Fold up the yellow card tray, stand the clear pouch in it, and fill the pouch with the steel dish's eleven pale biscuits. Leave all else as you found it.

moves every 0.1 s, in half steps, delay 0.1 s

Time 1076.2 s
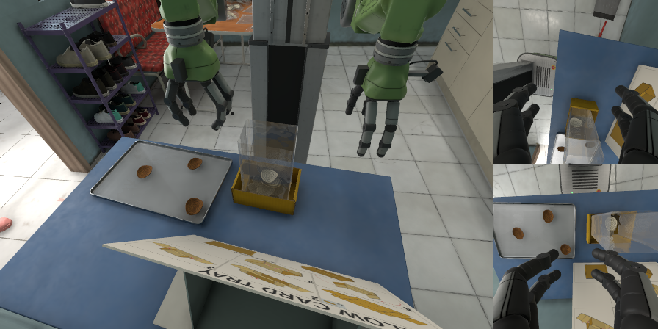C547 R472574354500600500596500473050t518467647i518533646m482533647r482467647e472539426 L557585353500600500490500401120t519568646i518432647m482432647r482568646e568546426

hold
hold
hold
hold
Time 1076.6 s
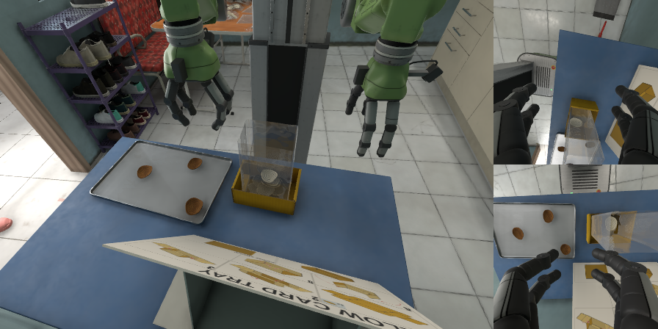C547 R472574354500600500596500473050t518467647i518533646m482533647r482467647e472539426 L557585353500600500490500401120t519568646i518432647m482432647r482568646e568546426

done
